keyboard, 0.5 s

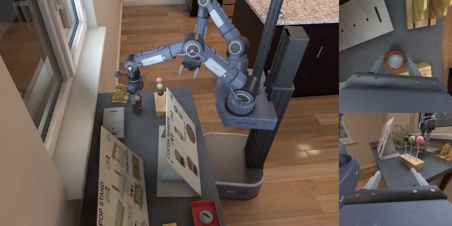R 114 960 1349, -30 17 -94, -95 0 31, 84. L -177 952 1115, 0 100 0, 31 0 95, 61. Base. Camera 1058, 0 69 72, 100 0 0

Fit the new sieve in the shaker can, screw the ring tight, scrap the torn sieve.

R> w1 L> f11 z19
